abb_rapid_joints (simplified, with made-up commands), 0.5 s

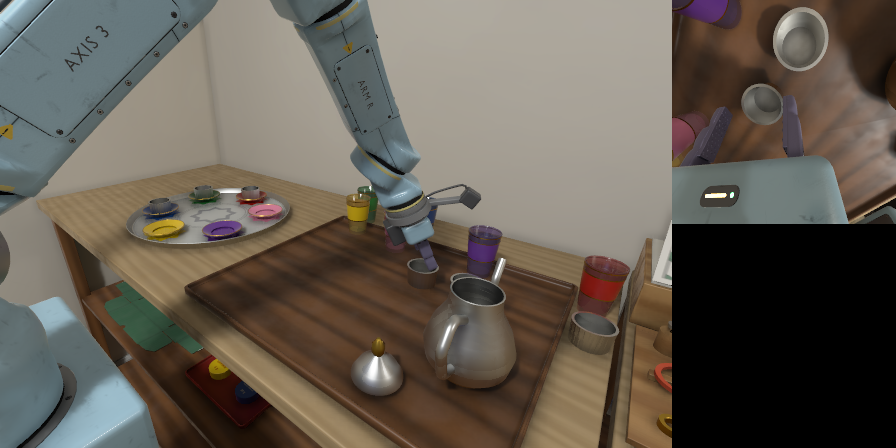R joints 35 42 22 106 -78 31 -101, 595 -225 66, 30 -31 -90, -72 -69 0, 64. Torso joints 485. Base. Camera 104 -438 346, 70 60 -39, 65 -76 0
MoveAbsJ [34.6,41.8,22.2,105.6,-78.0,31.3,-100.5], v10, fine, tool0;
g_MoveTo 63.6;
Set_torso [485.0];
Set_base [0.0,0.0,0.0];

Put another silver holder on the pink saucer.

MoveAbsJ [32.3,44.3,19.2,105.8,-82.1,28.6,-94.3], v60, fine, tool0;
Set_base [0.1,-0.1,0.0];
